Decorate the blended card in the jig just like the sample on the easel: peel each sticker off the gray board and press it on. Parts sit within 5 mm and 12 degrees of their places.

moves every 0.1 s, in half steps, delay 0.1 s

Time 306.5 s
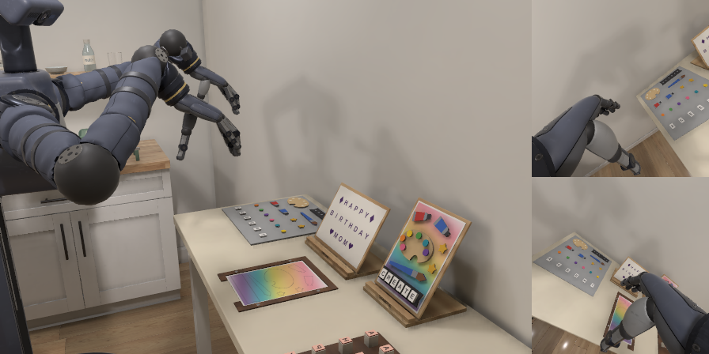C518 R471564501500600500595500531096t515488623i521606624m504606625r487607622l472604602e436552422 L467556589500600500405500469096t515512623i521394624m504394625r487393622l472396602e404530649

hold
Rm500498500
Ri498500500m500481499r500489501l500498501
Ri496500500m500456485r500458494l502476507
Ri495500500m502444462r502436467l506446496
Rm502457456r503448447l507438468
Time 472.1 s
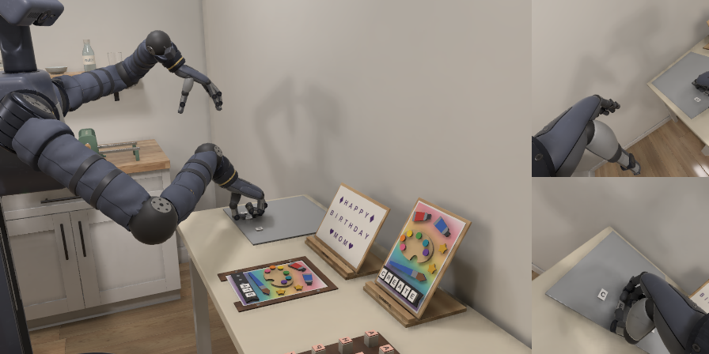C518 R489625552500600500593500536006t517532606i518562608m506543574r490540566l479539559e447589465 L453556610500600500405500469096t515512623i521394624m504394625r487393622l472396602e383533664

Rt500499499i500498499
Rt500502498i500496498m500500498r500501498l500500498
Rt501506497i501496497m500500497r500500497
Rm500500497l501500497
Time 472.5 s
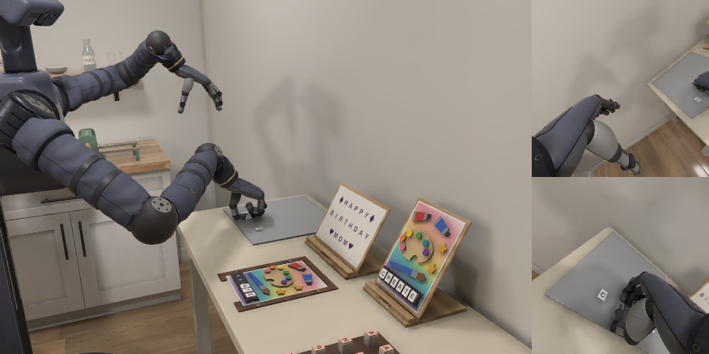C518 R489625552500600500593500536005t517531606i518560608m506543573r490541565l479539558e447589465 L453556610500600500405500469096t515512623i521394624m504394625r487393622l472396602e383533664

R500496500t501507497i501493497m500500497r500500497
R500486500m500500497r500500497l501501498
R500480494m500500497l501501498
R500478481m500500497r500500497l500500498
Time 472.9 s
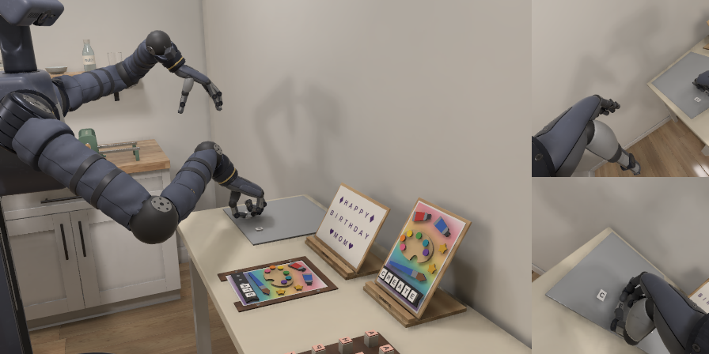C518 R489624552500600500593500536005t518532607i518560608m506543569r490540561l479540555e447589465 L453556610500600500405500469096t515512623i521394624m504394625r487393622l472396602e383533664

R502480461m500500497l500500498
R503482438e493480441
R501486420500502500500t500506497m500500497r500501498l500501498e485476423
R501488405
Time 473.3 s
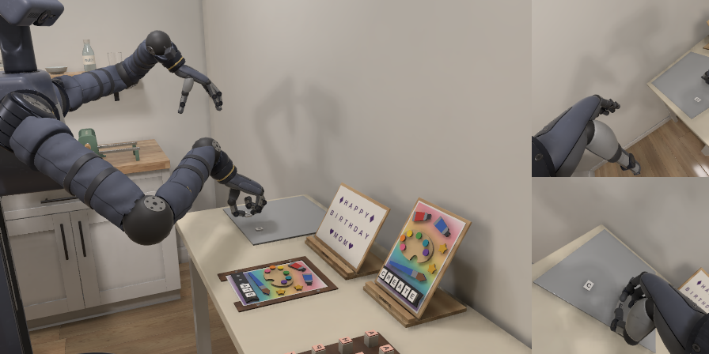C518 R489620542500600500593500536005t518532607i518560608m506543566r490540559l479540553e447586457 L453556610500600500405500469096t515512623i521394624m504394625r487393622l472396602e383533664

R501490399
R502492396m500501498r499501498l500501499
R502494396500502500500
R502498398
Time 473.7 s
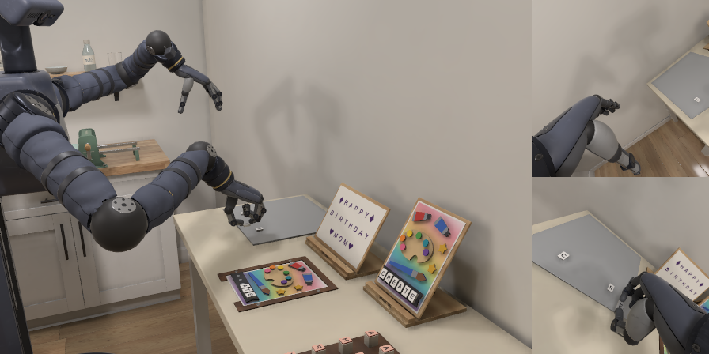C518 R489618520501600500594500535005t518532607i518560608m506544563r490541557l478541552e440580438 L453556610500600500405500469096t515512623i521394624m504394625r487393622l472396602e383533664

R502500398m500501500r500502499
R502500396
R502500396
R502502396501502502500
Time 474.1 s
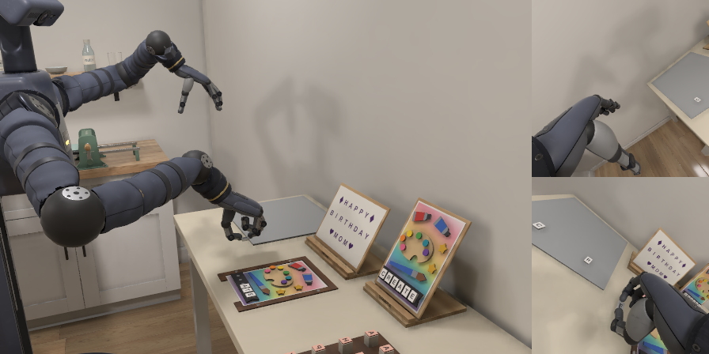C518 R490618498501600500594499534006t518532607i518560608m506545563r490543556l478542551e428569421 L453556610500600500405500469096t515512623i521394624m504394625r487393622l472396602e383533664

R502504396
R502506396500502500500
R502508405
R502510415
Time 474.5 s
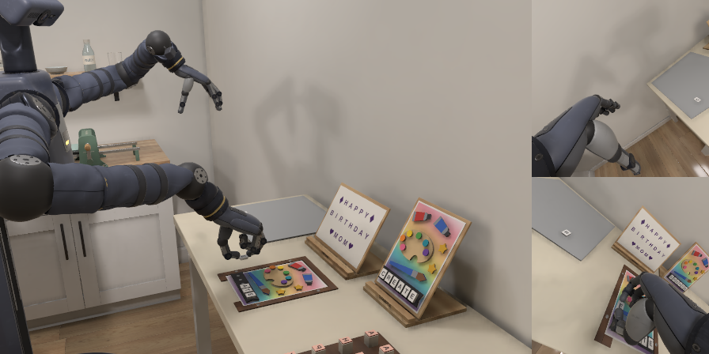C518 R490619476500600500594500533006t518532607i518560608m506545563r490543556l478542551e416553409 L453556610500600500405500469096t515512623i521394624m504394625r487393622l472396602e383533664

R500514437
R501514458
R501516477
R501518489
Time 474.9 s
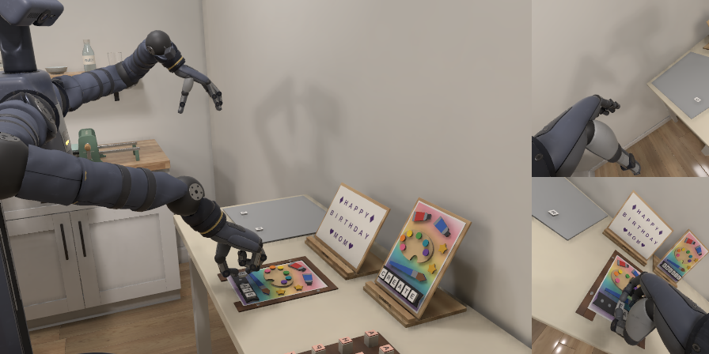C518 R490621464500600500594500533006t518532607i518560608m506545563r490543556l478542551e411544406 L453556610500600500405500469096t515512623i521394624m504394625r487393622l472396602e383533664

R499518498
R499512503
R501506502
R500502500
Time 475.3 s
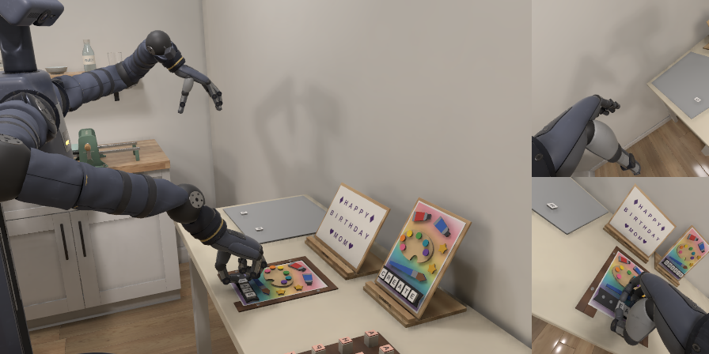C518 R490624463500600500594500533006t518532607i518560608m506545563r490543556l478542551e411544406 L453556610500600500405500469096t515512623i521394624m504394625r487393622l472396602e383533664

hold
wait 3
Rt500503498i501496498
Rt500499500i500499500
R500494500t500498500i500502500
